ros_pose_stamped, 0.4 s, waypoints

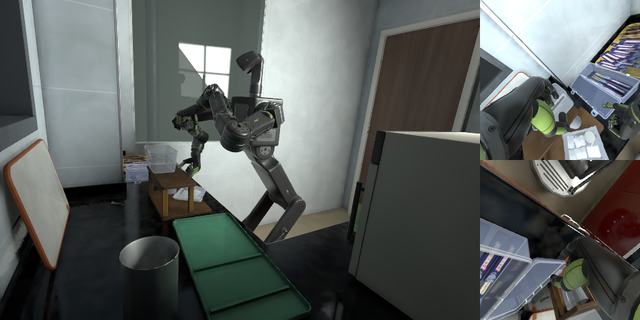R 402 -11 854, 86 22 -46, -51 33 -79, 21, tips 15 21 124, 15 72 125, 6 43 74, -10 40 66, -22 39 59. L 411 76 1074, 11 -9 -99, -95 29 -14, 19, tips 17 -23 107, 17 -70 107, 6 -43 74, -10 -40 66, -22 -39 59. Base. Camera 641 1158 1214, -42 -88 -23, -91 42 7
right_pose: {position: {x: 0.4016, y: -0.0108, z: 0.8539}, orientation: {x: -0.538, y: 0.665, z: -0.215, w: 0.471}}
right_gripper: {position: 0.0215}
right_thumb: {thumb_x: 0.0149, thumb_y: 0.0213, thumb_z: 0.1244}
right_index: {index_x: 0.0151, index_y: 0.0722, index_z: 0.1250}
right_middle: {middle_x: 0.0064, middle_y: 0.0434, middle_z: 0.0740}
right_ring: {ring_x: -0.0099, ring_y: 0.0400, ring_z: 0.0657}
right_little: {little_x: -0.0216, little_y: 0.0389, little_z: 0.0594}
left_pose: {position: {x: 0.4107, y: 0.0762, z: 1.0743}, orientation: {x: -0.593, y: 0.802, z: -0.071, w: 0.019}}
left_gripper: {position: 0.0188}
left_thumb: {thumb_x: 0.0172, thumb_y: -0.0232, thumb_z: 0.1067}
left_index: {index_x: 0.0169, index_y: -0.0705, index_z: 0.1072}
left_middle: {middle_x: 0.0063, middle_y: -0.0435, middle_z: 0.0743}
left_ring: {ring_x: -0.0101, ring_y: -0.0401, ring_z: 0.0662}
left_little: {little_x: -0.0216, little_y: -0.0391, little_z: 0.0593}
base: {forward: 0.0000, left: 0.0000, turn_left: 0.000}

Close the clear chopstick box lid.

right_pose: {position: {x: 0.4064, y: -0.0055, z: 0.8993}, orientation: {x: -0.389, y: 0.772, z: -0.270, w: 0.424}}
right_gripper: {position: 0.0214}
right_thumb: {thumb_x: 0.0150, thumb_y: 0.0212, thumb_z: 0.1244}
right_index: {index_x: 0.0150, index_y: 0.0722, index_z: 0.1250}
right_middle: {middle_x: 0.0064, middle_y: 0.0436, middle_z: 0.0737}
right_ring: {ring_x: -0.0099, ring_y: 0.0399, ring_z: 0.0657}
right_little: {little_x: -0.0207, little_y: 0.0387, little_z: 0.0599}
left_pose: {position: {x: 0.4106, y: 0.0768, z: 1.0743}, orientation: {x: -0.593, y: 0.802, z: -0.071, w: 0.019}}
left_gripper: {position: 0.0190}
left_thumb: {thumb_x: 0.0171, thumb_y: -0.0232, thumb_z: 0.1067}
left_index: {index_x: 0.0168, index_y: -0.0706, index_z: 0.1072}
left_middle: {middle_x: 0.0063, middle_y: -0.0435, middle_z: 0.0744}
left_ring: {ring_x: -0.0104, ring_y: -0.0404, ring_z: 0.0653}
left_little: {little_x: -0.0211, little_y: -0.0388, little_z: 0.0587}
base: {forward: 0.0001, left: 0.0002, turn_left: 0.000}
